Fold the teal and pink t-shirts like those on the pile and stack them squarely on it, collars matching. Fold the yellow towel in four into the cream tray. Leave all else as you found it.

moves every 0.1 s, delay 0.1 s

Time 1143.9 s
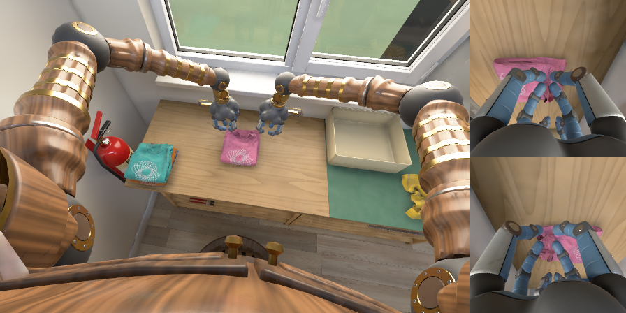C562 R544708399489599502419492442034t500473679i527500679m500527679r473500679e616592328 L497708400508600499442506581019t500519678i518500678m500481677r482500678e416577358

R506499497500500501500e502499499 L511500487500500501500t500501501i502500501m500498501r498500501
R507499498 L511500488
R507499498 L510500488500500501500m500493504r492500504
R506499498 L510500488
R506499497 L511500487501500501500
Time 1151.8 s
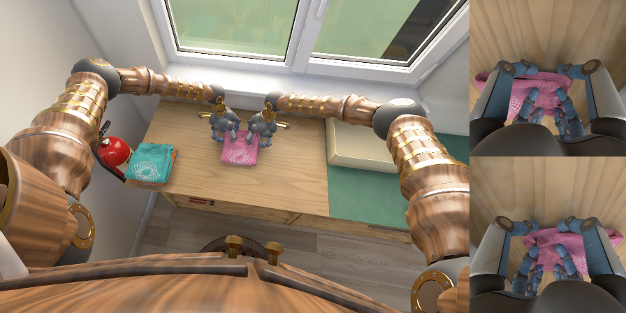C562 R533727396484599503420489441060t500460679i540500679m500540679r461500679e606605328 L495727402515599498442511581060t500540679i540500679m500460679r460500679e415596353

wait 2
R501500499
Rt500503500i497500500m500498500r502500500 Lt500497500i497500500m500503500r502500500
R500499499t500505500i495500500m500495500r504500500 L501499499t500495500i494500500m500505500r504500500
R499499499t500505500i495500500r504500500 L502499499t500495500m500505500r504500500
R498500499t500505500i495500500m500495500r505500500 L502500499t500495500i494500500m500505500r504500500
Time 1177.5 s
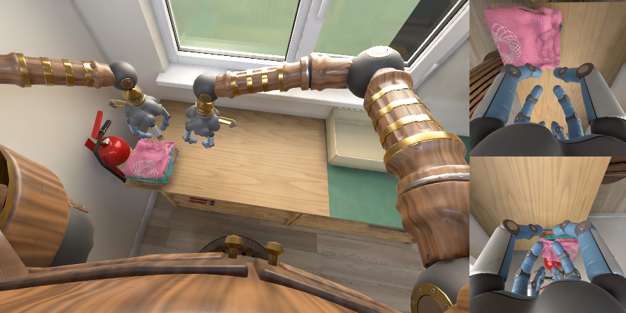C562 R472679366479598504420486442036t500472678i528500678m500527677r472500677e585580342 L425679374502600500442501581036t500528678i527500678m500472678r472500677e355556315

R546494495499500497500t500496502i505500503m500506503r495500503 L537494497499500498500
R544495495499500497500t500493503e532492492 L536495497r498500501
R544495495r495500502e531491491 L535495496500500499500
R544496495499500497500e533492489 L534495496500500499500
R544497494e531493488 L534496497500500499500
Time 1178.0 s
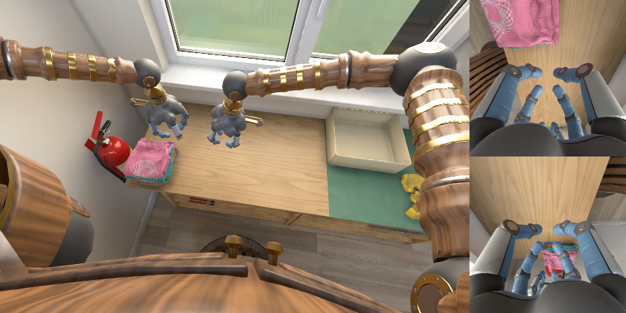C562 R499676364484599503419489442039t500470679i529500679m500529679r471500679e609575336 L446676372504600499442503581039t500529679i529500679m500471679r471500679e364558327

R543497495500499498500e530493487 L534497497500500499500
R543497496500500498500e530492486 L534498497500500499500
R543498496499500498500e529492485 L534498497500500499500
R543498496499500498500e530493483 L534498497500500499500
R543498495e529492482 L533498497500500499500
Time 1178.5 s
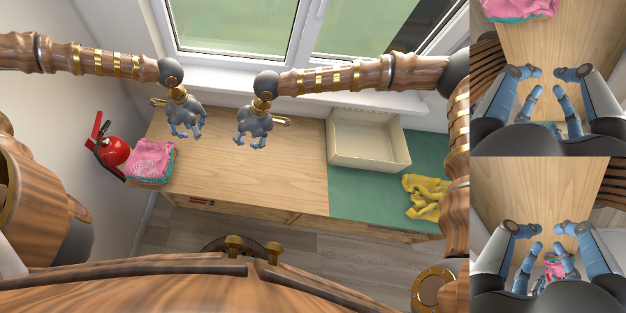C562 R520675362487599503419491442040t500470679i529500679m500530679r470500679e623570329 L463675372505600499442504581039t500529679i529500679m500471679r471500679e372561335

R543499495 L532498497500500499500
R543499495499500498500 L532498498500500499500e522506517
R543498496 L532498498500500499500e524506517
R542498496 L531498498e523505516
R539499496500500499500 L529499498500500499500e522507514
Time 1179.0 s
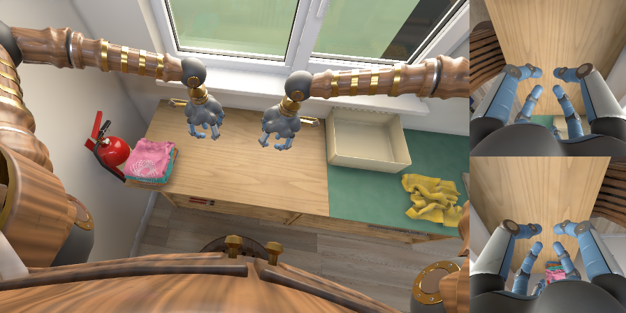C562 R546675360489599502419492442040t500470679i529500679m500530679r470500679e643565315 L482675371507600498442505581039t500529679i529500679m500471679r471500679e386564346

R535500496500500498500 L526499497e520507512
R528499497 L520499498e515506509
R519500497 L513500498500500499500e511505506
R509499499 L507499499
R502499499
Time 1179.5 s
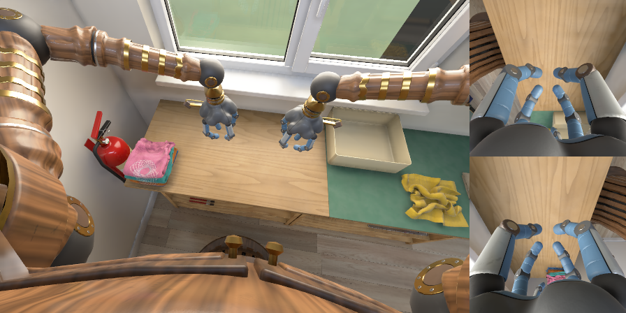C562 R561675359491600502419493442040t500470679i529500679m500530679r470500679e649563308 L492675370508600498442506581039t500529679i529500679m500471679r471500679e392566350

hold
hold
hold
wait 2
R499500499 L499499499
hold
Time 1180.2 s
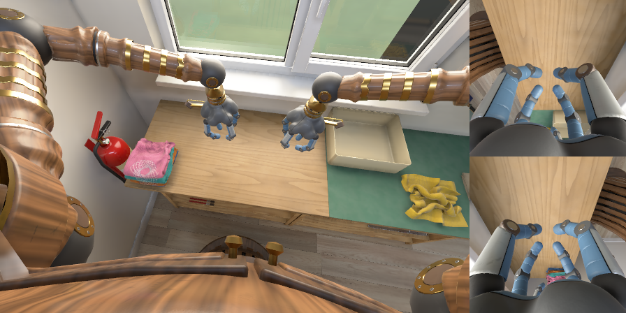C562 R562675359491600502419494442040t500470679i529500679m500530679r470500679e650563308 L493675370508600498442506581039t500529679i529500679m500471679r471500679e393566350

hold
L499500498
hold
B500499500
L500499499 B500494500
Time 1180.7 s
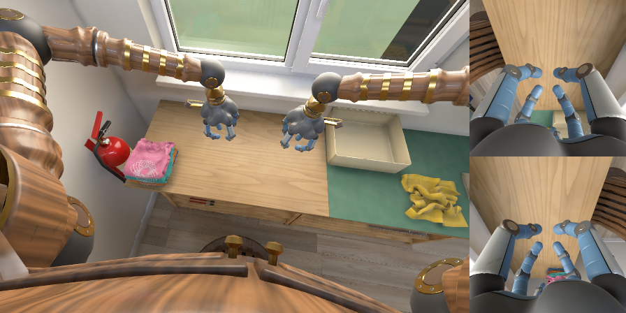C562 R562675359491600502419494442040t500470679i529500679m500530679r470500679e650563308 L493675370508600498442506581039t500529679i529500679m500471679r471500679e392566350

R500499499 B500487500
B500480500
B500474500
B500468499
B500462499
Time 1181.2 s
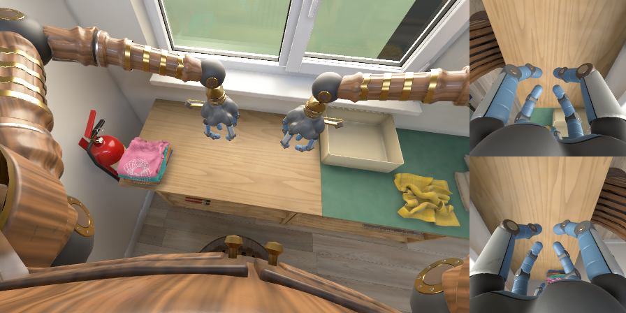C562 R562675359491600502419494442040t500470679i529500679m500530679r470500679e651563307 L494675370508600498442506581039t500529679i529500679m500471679r471500679e393566350

B500457499
B499453500
B499449499
B500444499
B500441499
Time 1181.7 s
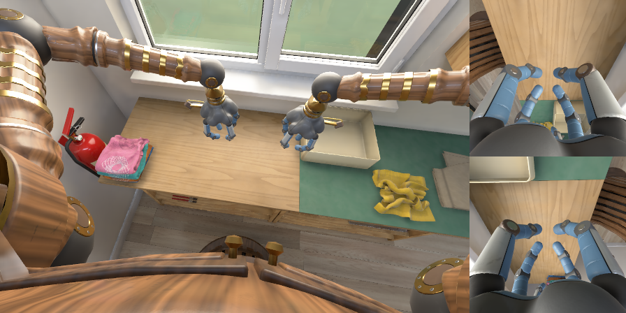C562 R562675359491600502419494442040t500470679i529500679m500530679r470500679e650563308 L493675370508600498442506581039t500529679i529500679m500471679r471500679e393566350

B499438499
B499437499
B500435499
B500435499
B499435499
